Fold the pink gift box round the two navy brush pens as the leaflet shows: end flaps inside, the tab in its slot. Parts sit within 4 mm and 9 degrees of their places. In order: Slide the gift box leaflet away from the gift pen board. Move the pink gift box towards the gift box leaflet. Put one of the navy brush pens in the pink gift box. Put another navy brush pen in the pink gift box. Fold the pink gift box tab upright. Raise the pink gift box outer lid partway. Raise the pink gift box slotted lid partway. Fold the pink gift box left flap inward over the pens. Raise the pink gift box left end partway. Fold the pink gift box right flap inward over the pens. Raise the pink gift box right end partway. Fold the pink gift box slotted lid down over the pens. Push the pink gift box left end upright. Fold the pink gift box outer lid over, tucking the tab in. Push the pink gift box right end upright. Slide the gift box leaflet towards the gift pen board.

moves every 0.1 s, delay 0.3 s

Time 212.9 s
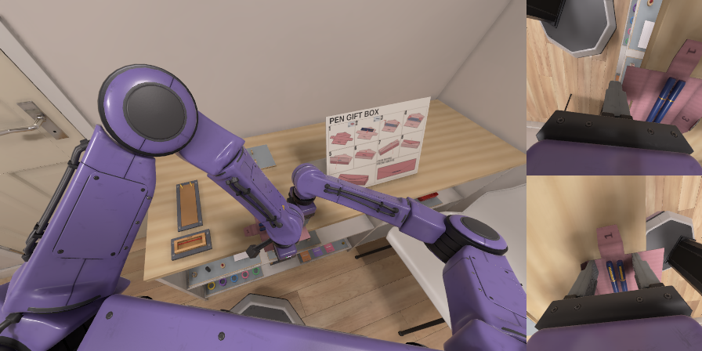C552 R532659328500600500530500405062e604600285 L515660298500600500470500596000e469536301 E508552

L499497505
L499495505
L500494505
L500492505
L499491506
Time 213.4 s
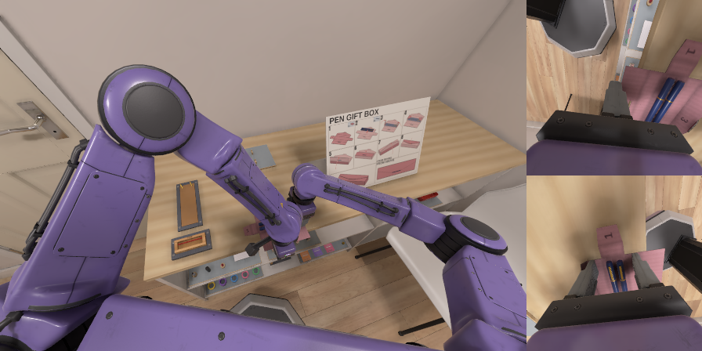C552 R532659328500600500529500404062e604600285 L514660299500600500471500596000e467536302 E508552

L499489507
L498487509
L498487511
L497487513
L497489515
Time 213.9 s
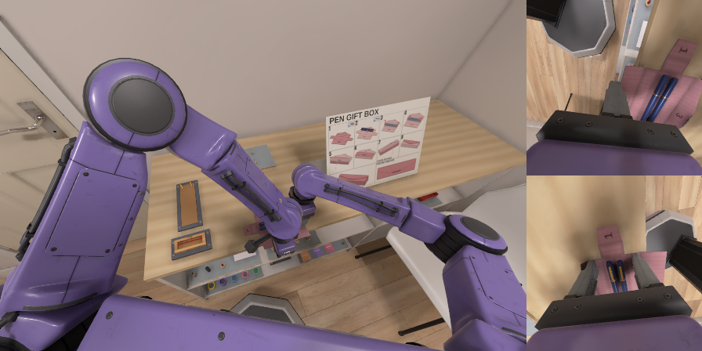C552 R532659328500600500528500404062e604600285 L514657300500600500471500596000e465534302 E508552

L496491516
L496494516
L496496514
hold
hold
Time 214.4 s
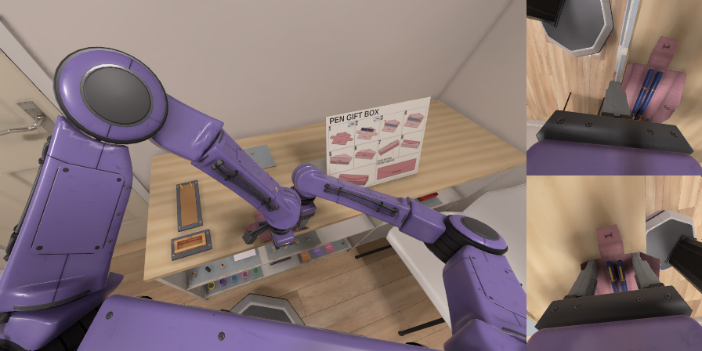C552 R532659328500600500528500404062e604600285 L513652304500600500470500596000e460532302 E508552

hold
L500500502
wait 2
L502498496500501500500
L504496489
L495495486500491500500
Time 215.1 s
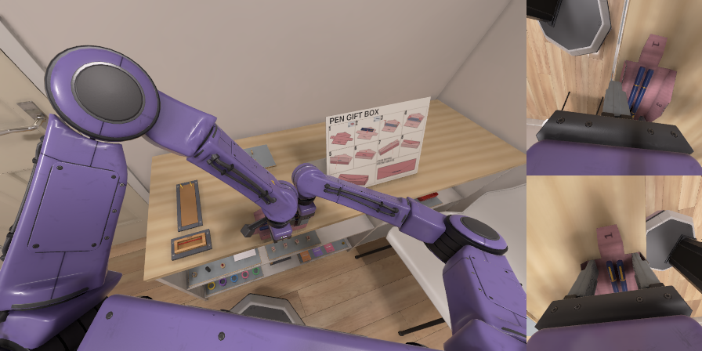C552 R532659328500600500528500404062e604600285 L512651307500600500470500596000e457532303 E508552

L480497488500476500500
L467499492500463500500
L462500495500455500500
L463502499500452500500
L465503502499450500500
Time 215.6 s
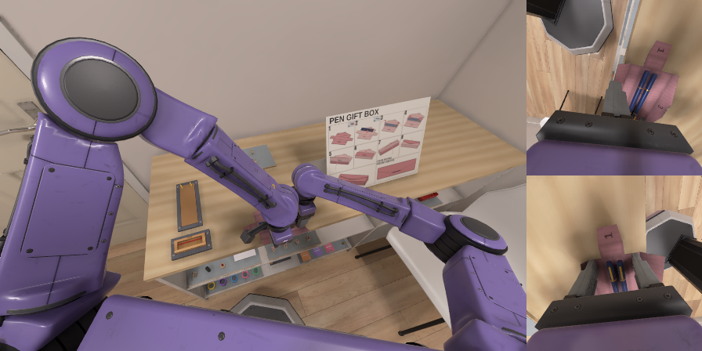C552 R532659328500600500529500404062e604600285 L510650303500600500462500593000e458529300 E508552

L467506507499450500500
L469508511499450500500
L472511517500451500500e504500499
L474513521500451500500e504505504
L476514524500455500500e503508508
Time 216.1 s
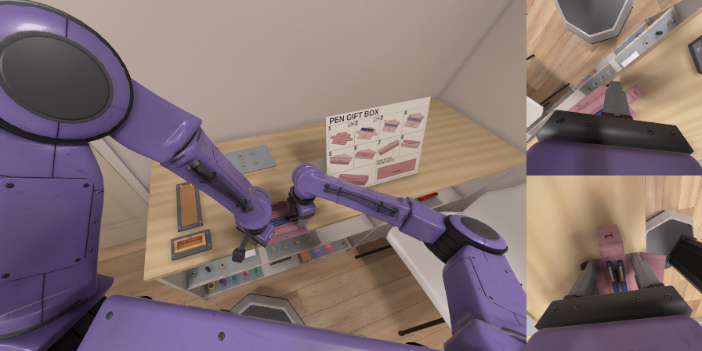C552 R532659328500600500529500404062e604600285 L495651303500600500413500549000e459521292 E508552

L479515524500461501500e502510510
L484514519500473501500e502510510
L491513511
L497510505
L502508502
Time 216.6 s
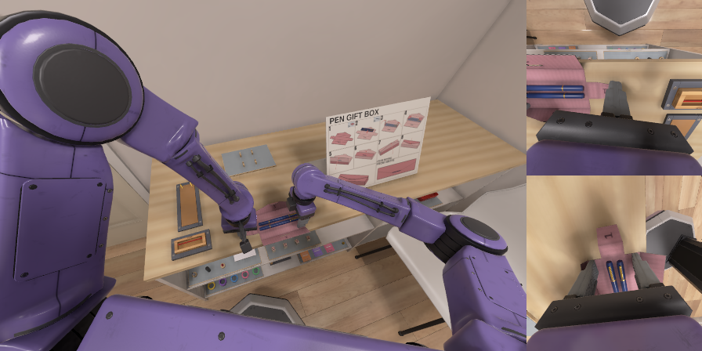C552 R532659328500600500529500404062e604600285 L485656310500600500401500484000e460522293 E508552

L504505502
L505503502
L505501502
L504501502
L504500502
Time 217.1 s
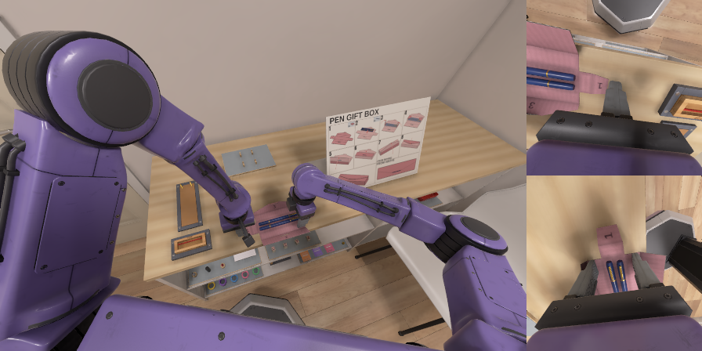C552 R532659328500600500529500404062e604600285 L483660313500600500404500471000e462526296 E508552

L504499502
L504497502
L504495502
L506493503
L508490503
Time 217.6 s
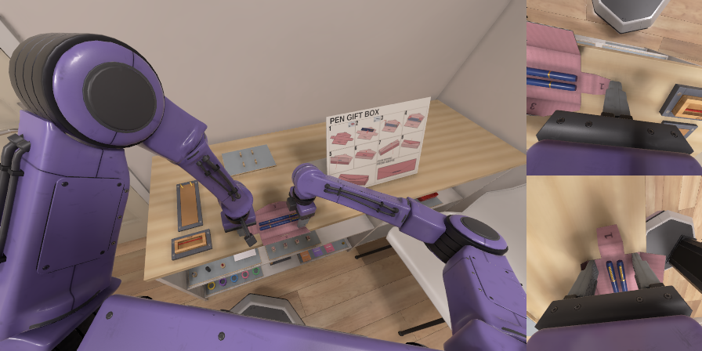C552 R533659328500600500529500404062e604600285 L484660314499600500404499471000e463526296 E508552

L511490504
L514490505
L516494506
L515497505
L513500505
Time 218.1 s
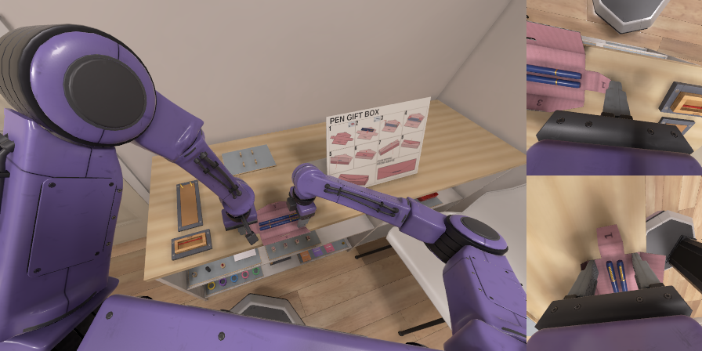C552 R533659328500600500529500404062e604600285 L485656314499600500404499471000e462524294 E508552

L512504504
L510507504
L508508503
L506507502
hold
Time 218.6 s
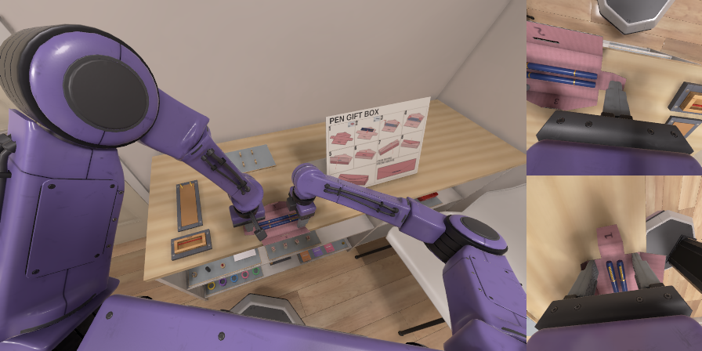C552 R532659328500600500529500404062e604600285 L491655316500600500404500471000e463524294 E508552

L501502501
hold
L500500501
hold
hold
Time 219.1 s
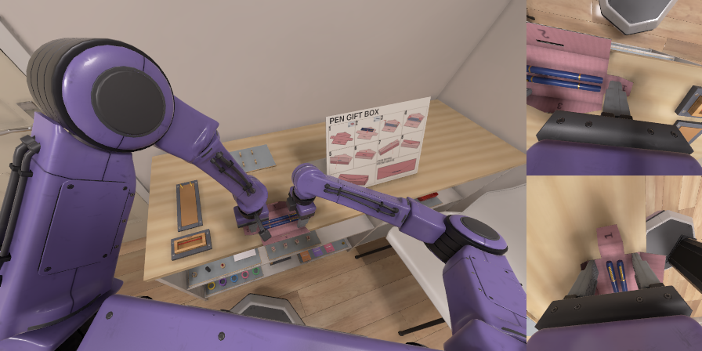C552 R532659328500600500529500404062e604600285 L493657316500600500404500472000e465527295 E508552

L490500498
L479501495
L470502492
L470504491
L479505494
L490506498500500500500
L498506501
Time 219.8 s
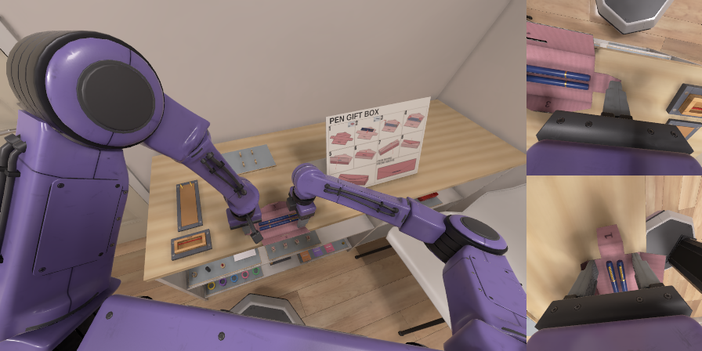C552 R532659328500600500529500404062e604600285 L487658314500600500404500471000e463525295 E508552

L502506501
L504504502
L505502502
L506501502
L506501502
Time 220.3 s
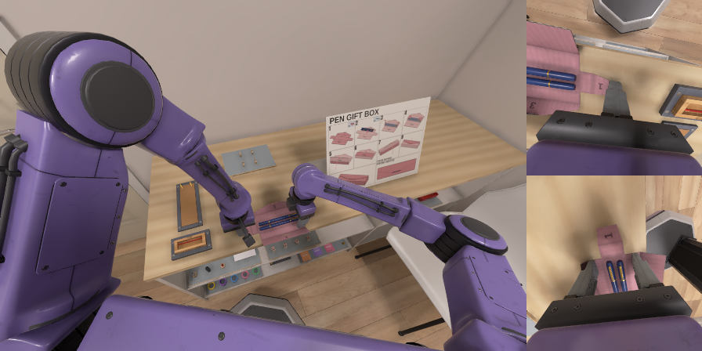C552 R532659328500600500529500404062e604600285 L483660313500600500404500471000e462526295 E508552

L505500502
L504499502
L504497502
L504495502
L505492502
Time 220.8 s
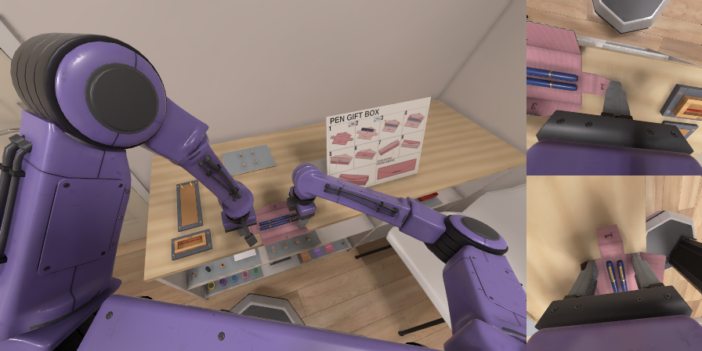C552 R533659328500600500529500404062e604600285 L484660314499600500404499471000e464526295 E508552

L507490503
L510490504
L513491504
L515495505
L516498505
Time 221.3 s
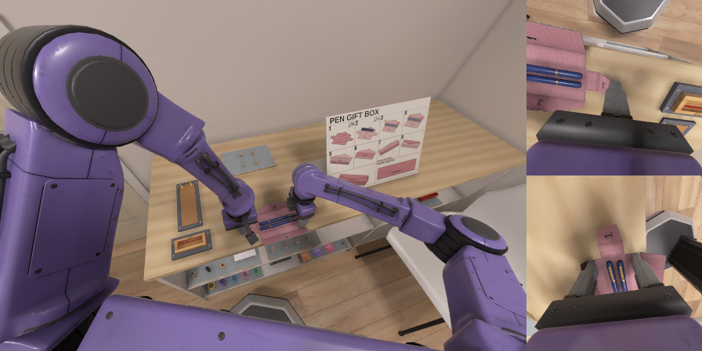C552 R533659328500600500529500404062e604600285 L485657314499600500404499471000e462524294 E508552

L514502505
L512505505
L510507504
L508508503
L505506502
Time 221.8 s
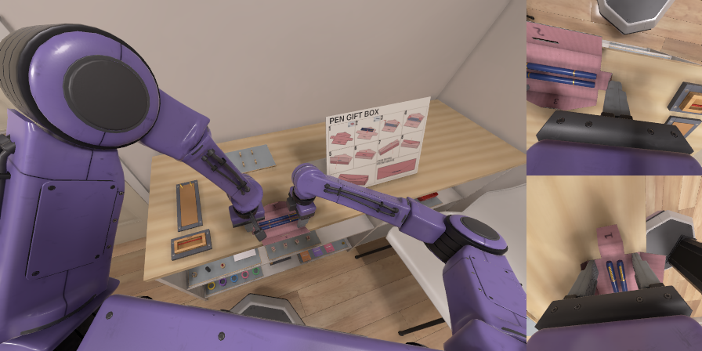C552 R532659328500600500529500404062e604600285 L491655316500600500404500471000e463524293 E508552

hold
hold
L500501501
hold
hold
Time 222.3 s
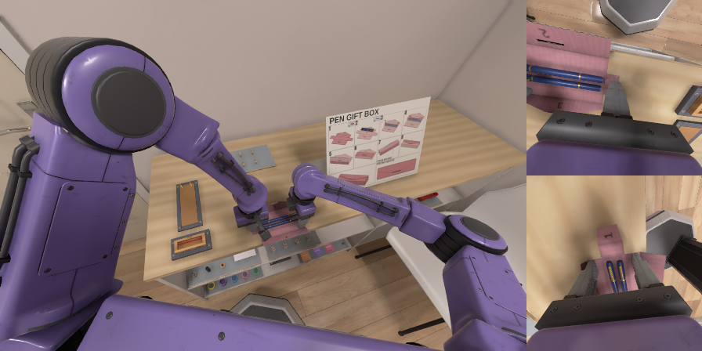C552 R532659328500600500529500404062e604600285 L493657316500600500404500471000e466526295 E508552

hold
L497497500
L494494499
L489494498e488493498
L486498497
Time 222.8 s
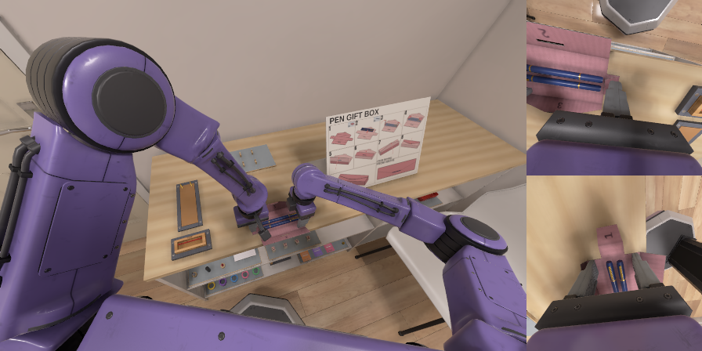C552 R532659328500600500529500404062e604600285 L493657316500600500404500471000e466526295 E508552

L488507497
L492515498
L499515500
L504509502
L506503502
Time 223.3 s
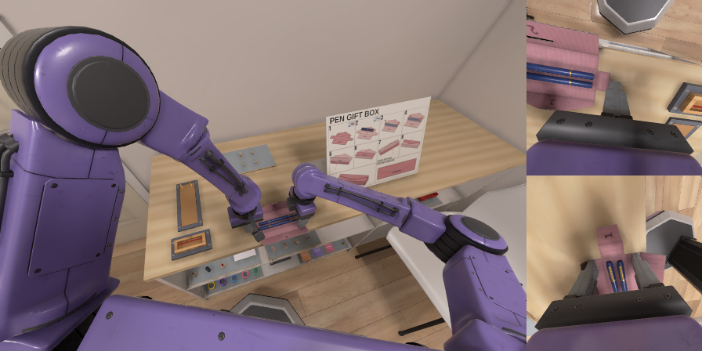C552 R532659328500600500529500404062e604600285 L489657315500600500404500471000e462525294 E508552

L505500502
L503500502
L503498502
L503497502
L504496502
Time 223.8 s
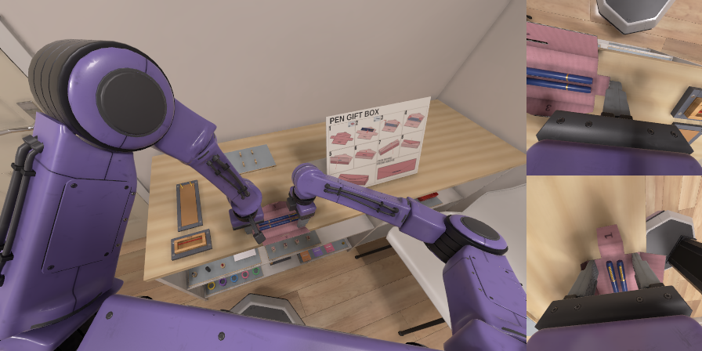C552 R532659328500600500529500404062e604600285 L490660315500600500404500471000e465527296 E508552

L505496503
L507496503
L509495504
L512495505
L515495505
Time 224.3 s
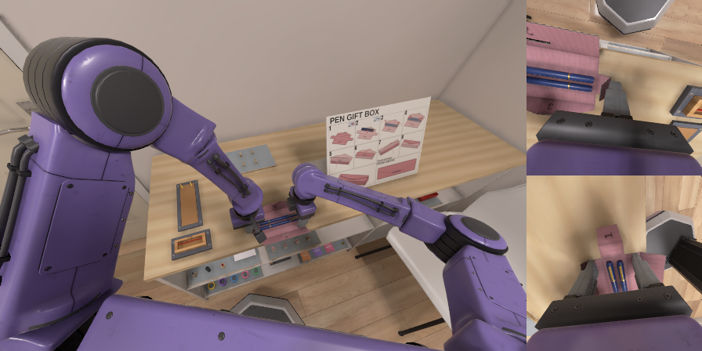C552 R533659328500600500529500404062e604600285 L490658315499600500404499471000e465526295 E508552

L517496506
L518499506
L514503505
L508501503
hold
